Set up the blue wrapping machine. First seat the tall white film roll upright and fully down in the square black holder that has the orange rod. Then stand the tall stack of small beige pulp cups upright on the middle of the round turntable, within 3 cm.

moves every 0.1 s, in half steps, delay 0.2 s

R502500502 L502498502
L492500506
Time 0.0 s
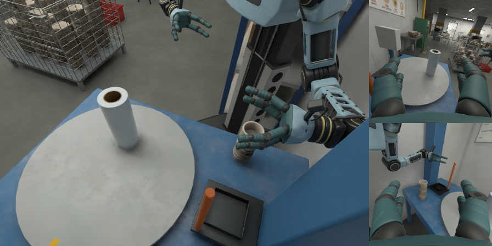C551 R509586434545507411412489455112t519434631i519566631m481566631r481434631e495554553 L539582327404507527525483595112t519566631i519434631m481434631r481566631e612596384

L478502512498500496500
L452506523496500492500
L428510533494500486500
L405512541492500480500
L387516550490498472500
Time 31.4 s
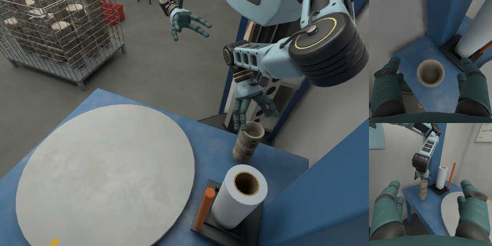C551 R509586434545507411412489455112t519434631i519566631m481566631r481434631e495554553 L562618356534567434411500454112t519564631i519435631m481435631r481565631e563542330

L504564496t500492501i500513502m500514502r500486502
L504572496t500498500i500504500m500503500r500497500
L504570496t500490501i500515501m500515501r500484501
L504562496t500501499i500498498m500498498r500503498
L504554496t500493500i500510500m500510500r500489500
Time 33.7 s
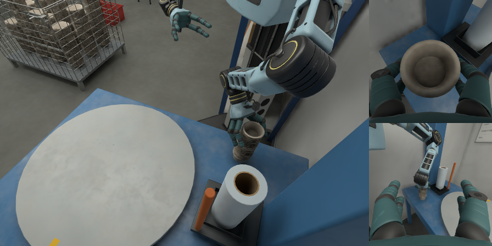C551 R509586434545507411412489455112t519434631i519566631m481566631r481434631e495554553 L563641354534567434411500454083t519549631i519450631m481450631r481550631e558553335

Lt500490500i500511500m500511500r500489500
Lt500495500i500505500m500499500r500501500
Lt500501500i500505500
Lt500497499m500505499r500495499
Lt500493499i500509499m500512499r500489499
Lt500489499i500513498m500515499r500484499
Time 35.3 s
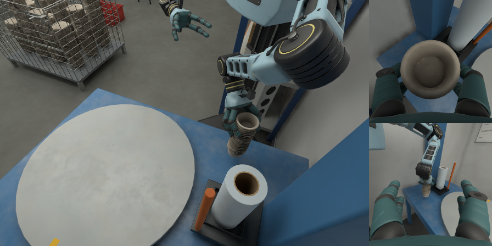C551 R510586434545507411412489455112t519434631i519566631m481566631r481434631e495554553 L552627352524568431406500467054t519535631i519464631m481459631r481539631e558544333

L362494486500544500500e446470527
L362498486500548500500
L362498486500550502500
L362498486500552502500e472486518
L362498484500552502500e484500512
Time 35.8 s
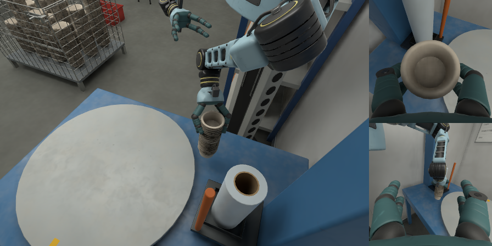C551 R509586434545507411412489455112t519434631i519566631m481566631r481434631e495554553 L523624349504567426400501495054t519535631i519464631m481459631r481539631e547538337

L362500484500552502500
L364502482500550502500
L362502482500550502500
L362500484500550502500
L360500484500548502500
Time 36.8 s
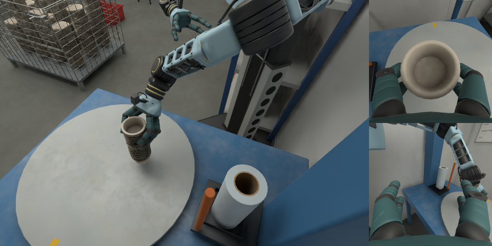C551 R509586434545507411412489455112t519434631i519566631m481566631r481434631e495554553 L463625343456568441420501560054t519534631i519464631m481459631r481539631e536537346

L414506489500520502500e473532540
L430504493500516504500
L446504495500512504500
L462504497
hold
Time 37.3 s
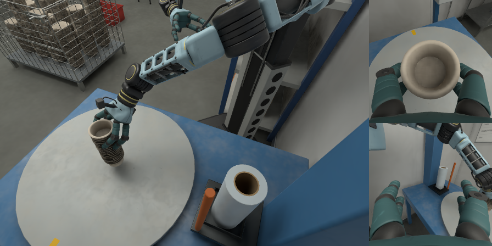C551 R509586434545507411412489455112t519434631i519566631m481566631r481434631e496554553 L440626340446567450432501574054t519534631i519464631m481459631r481539631e531544354

L492500498
L500500500500502500500
hold
hold
hold
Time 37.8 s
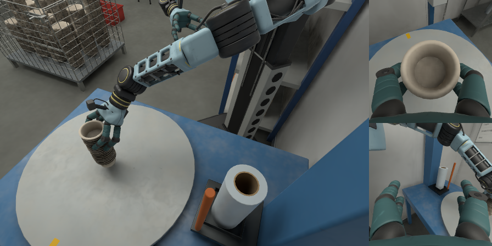C551 R509586434545507411412489455112t519434631i519566631m481566631r481434631e496554553 L435627340444567452435500576054t519534631i519464631m481459631r481539631e529546357

hold
hold
L504498500
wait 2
L504508498502500498500
L504518500504500496500
L502526500504500494500
L502526500
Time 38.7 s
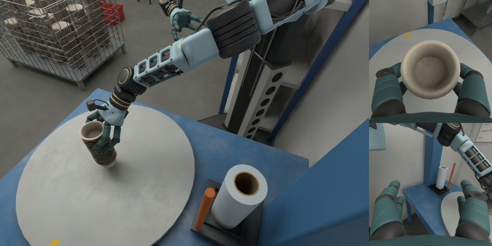C551 R509586434545507411412489455112t519434631i519566631m481566631r481434631e496554553 L435628340444568452435500576054t519534631i519464631m481459631r481539631e529547357

L504524500
L504518500
L504510500
hold
hold
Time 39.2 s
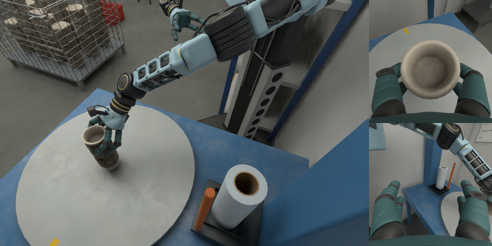C551 R509586434545507411412489455112t519434631i519566631m481566631r481434631e496554553 L435633340446570453435501576054t519534631i519464631m481459631r481539631e528551360

hold
Lt500496500i500507500m500507500r500494500
L504498502t500501500i500499500m500499500r500501500
L506496502t500502500i500498500m500498500r500502500
L506494502t500504500i500496500m500496500r500504500
L510488506t500512500i500489500m500490500r500510500
L516480512t500524500i500477500m500478500r500521500
L526470522t500526500i500474500m500479500r500522500
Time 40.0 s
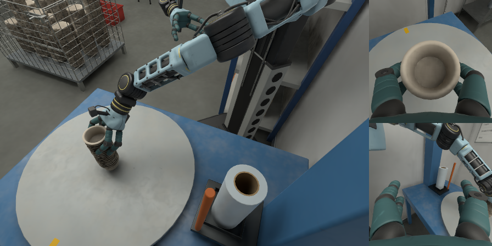C551 R509586434545507411412489455112t519434631i519566631m481566631r481434631e496554553 L435633340446570453435501576059t519537631i519462631m481457631r481542631e528551360

L536458527i500481499m500486499
L547444537i500491499
L553432543
L557426547e523434464
L559426549
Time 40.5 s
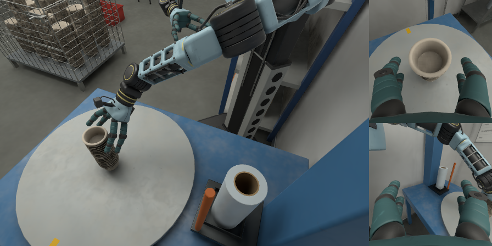C551 R509586434545507411412489455112t519434631i519566631m481566631r481434631e496554553 L440626344445569453435501576112t519566631i519435631m481435631r481566631e531543353

L555432545
L549440539
L540450533
L534458528
L526468522
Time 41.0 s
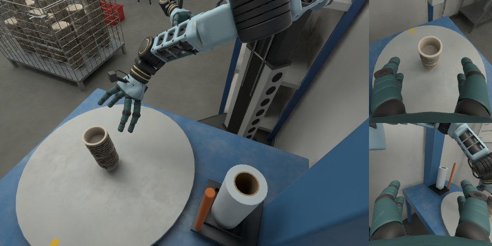C551 R509586434545507411412489455112t519434631i519566631m481566631r481434631e496554553 L451612354445569453435500576112t519567631i519434631m481434631r481566631e536531346

L518478516
hold
L506494504
hold
hold
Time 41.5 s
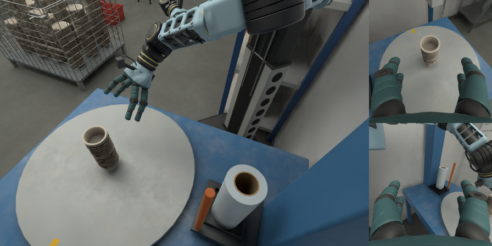C551 R509586434545507411412489455112t519434631i519566631m481566631r481434631e495554553 L456606358445570453435501576112t519567631i519434631m481434631r481566631e538527344

hold
hold
hold
hold
hold
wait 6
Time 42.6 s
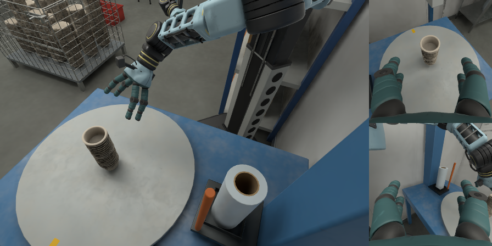C551 R509586434545507411412489455112t519434631i519566631m481566631r481434631e496554553 L456605358446570453435501576112t519567631i519434631m481434631r481566631e539527344

hold
hold
hold
hold
hold
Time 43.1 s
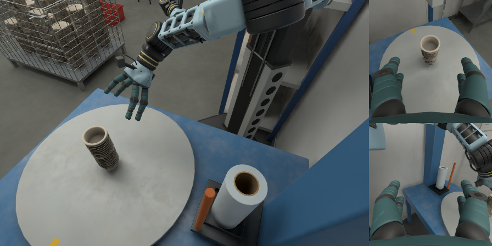C551 R509586434545507411412489455112t519434631i519566631m481566631r481434631e496554553 L456605358446570453435501576112t519567631i519434631m481434631r481566631e539527344

done
